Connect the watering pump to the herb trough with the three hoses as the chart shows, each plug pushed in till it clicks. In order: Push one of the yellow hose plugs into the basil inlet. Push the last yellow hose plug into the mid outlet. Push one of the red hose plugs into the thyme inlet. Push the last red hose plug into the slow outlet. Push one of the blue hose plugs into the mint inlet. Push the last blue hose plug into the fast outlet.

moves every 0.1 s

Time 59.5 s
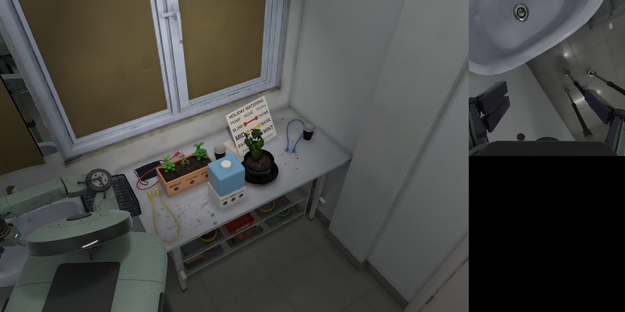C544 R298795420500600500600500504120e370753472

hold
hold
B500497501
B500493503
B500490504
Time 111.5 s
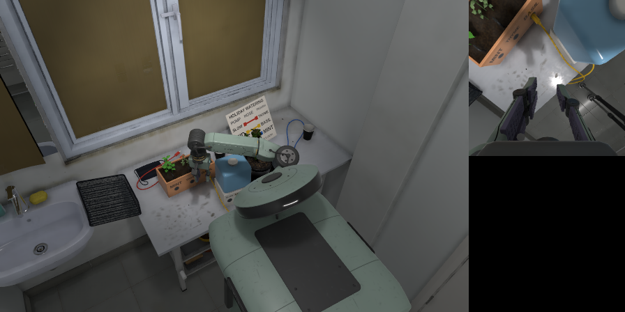C544 R464790516503599510597500477034e551744499

hold
hold
hold
R500499500
B501500500
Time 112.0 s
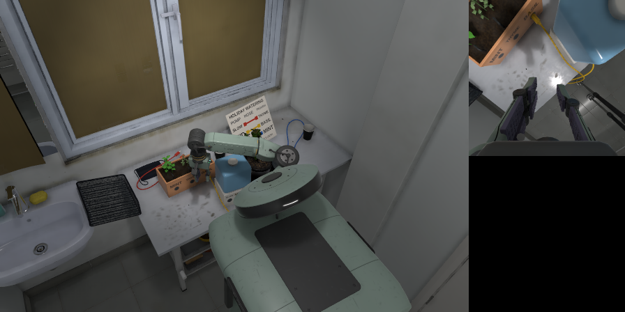C544 R464790516503599510597500477034e551744499

B507500501
B520501503
B535502504
B548503505
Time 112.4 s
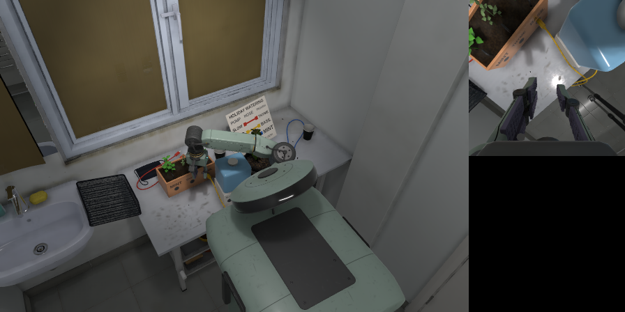C544 R461790520502599510597500478034e546744506

R499502502 B555503506
B558503507
B554503507
B549503506
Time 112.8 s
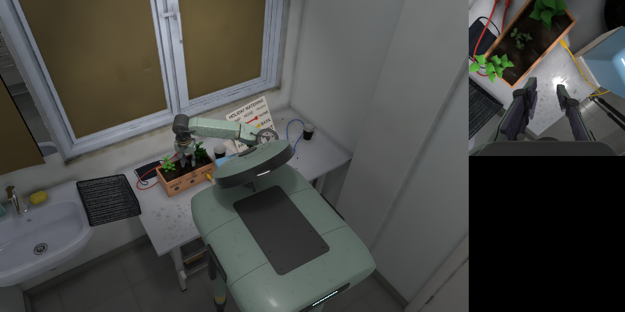C544 R444790542502599510598500480034e531744527

B538502504
B523501503
hold
hold
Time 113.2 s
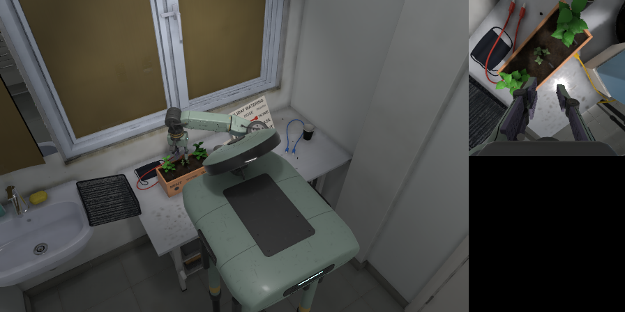C544 R437791551503600509598499481034e524744537

hold
hold
hold
hold
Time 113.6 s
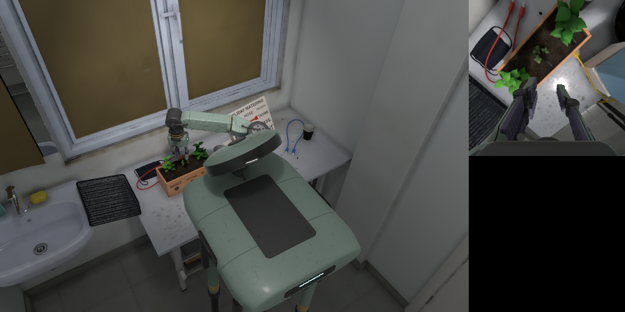C544 R437790551502599510598500481034e525744536

R500500501
R499500510500503500500
R497500521500506500500
R495500534500509500500
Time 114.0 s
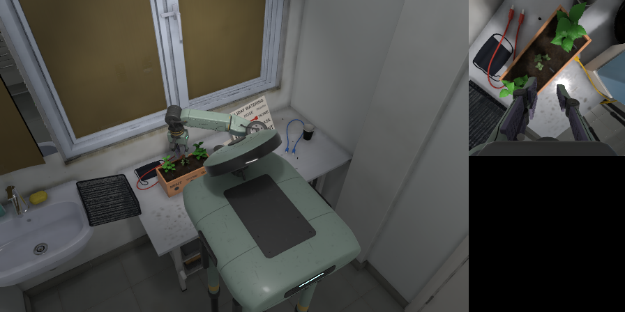C544 R436790557503600509597500475034e523744537

R493502545500512500500
R492508551501513500500
R491515551501512500500
R490525549501511500500
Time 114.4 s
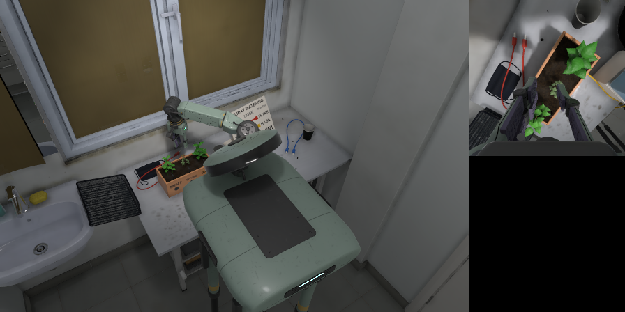C544 R433795579505600508590499457034e514747541

R489534544501510500500
R488540539501508501500
R488543536502506501500
R488546534502505500500
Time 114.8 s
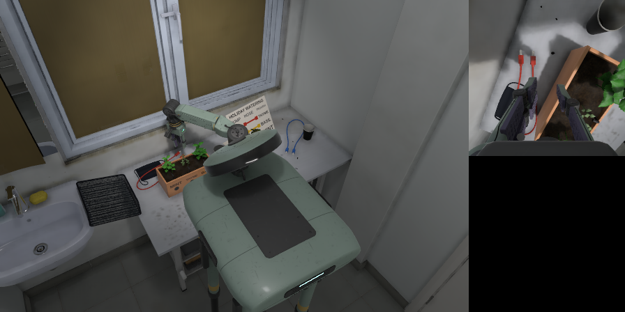C544 R428813595506600508585499447034e504757546

R488546532501505500500
R489542529501504501500
R491538526502504501500
R493527519
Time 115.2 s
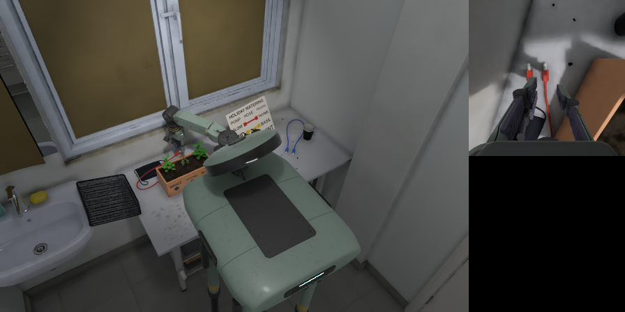C544 R424830607506599508581499441034e493767548

R495518512501502500500
R497508506
hold
hold
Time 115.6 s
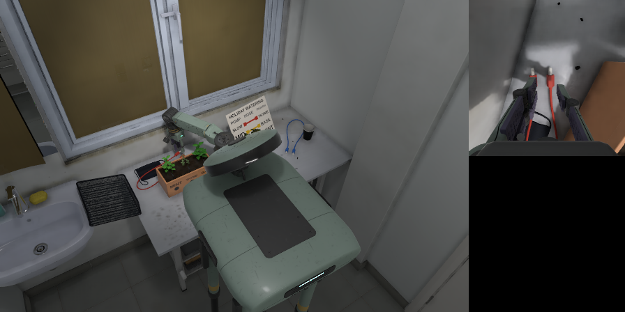C544 R423833610507599508580500440034e490771549

hold
hold
Re499493499
Re498484497
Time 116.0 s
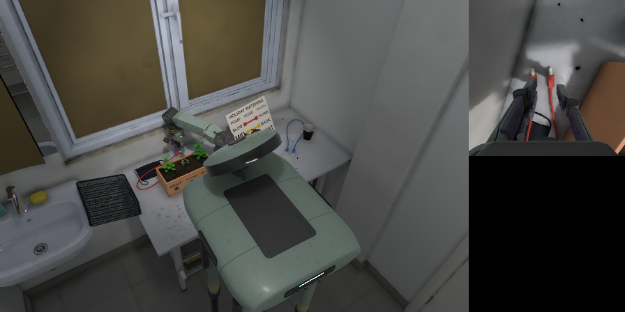C544 R423833610507599508580500440034e490769549

Re496480496
Re495481496
hold
Re499494498
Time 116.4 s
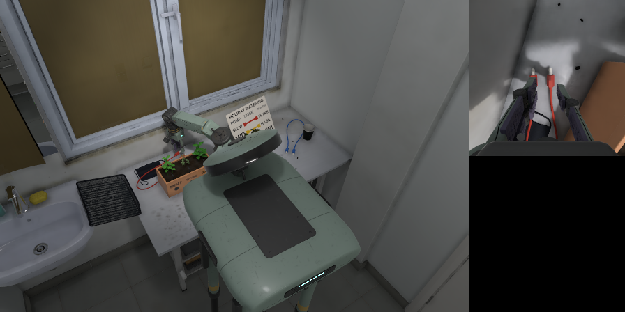C544 R423833610506599508580500440034e488762547

hold
hold
hold
hold
R501511496500499500497
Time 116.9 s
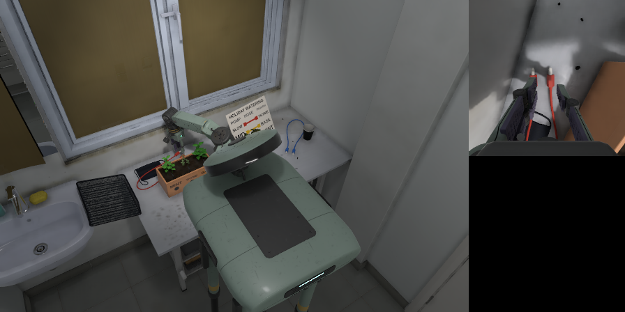C544 R423833610506599508580500440034e488762547

R502522492500498500500
R502528493
R501528495
R500521497
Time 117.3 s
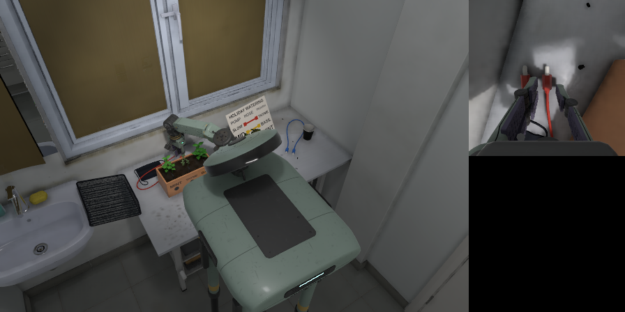C544 R423844607506599509581500442031e490765548

R500512499
hold
hold
R500502500500499500469
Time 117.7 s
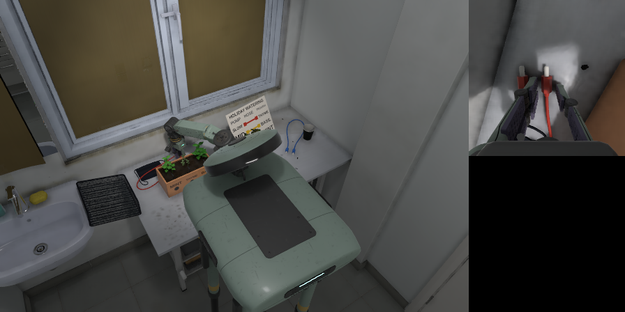C544 R423847607506599509581500442031e490767548

hold
hold
hold
hold
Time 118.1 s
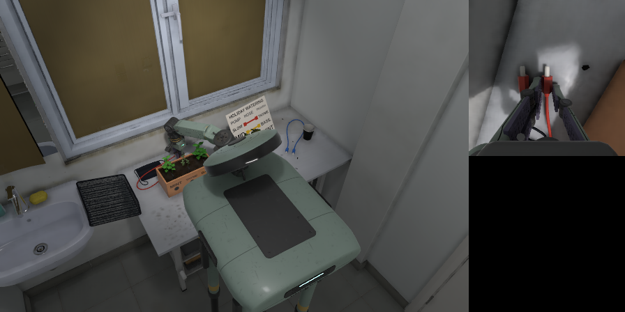C544 R423847607506599509582501442017e490767548

hold
hold
hold
hold
